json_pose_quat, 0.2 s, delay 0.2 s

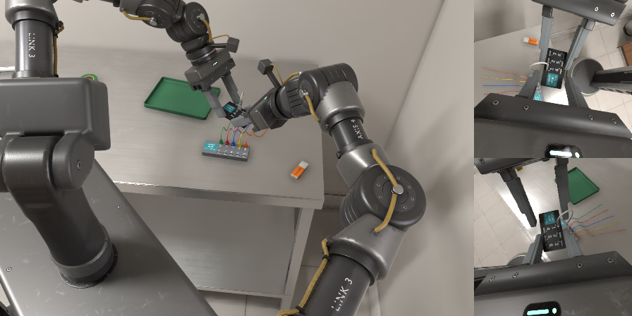R 506 255 1078, -17 72 -67, 97 25 1, 39. L 494 295 1090, 13 -51 -85, -97 -25 0, 50. Camera 32 -301 1741, 43 52 -74, 78 -63 1
{"right": {"position": [0.506, 0.255, 1.078], "rotation": [0.315, -0.560, -0.724, -0.252], "gripper": 0.039}, "left": {"position": [0.494, 0.295, 1.090], "rotation": [0.167, 0.759, -0.590, 0.217], "gripper": 0.050}}

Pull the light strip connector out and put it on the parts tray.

{"right": {"gripper": 0.030}, "left": {"position": [0.494, 0.303, 1.102], "rotation": [0.167, 0.759, -0.591, 0.217], "gripper": 0.044}}
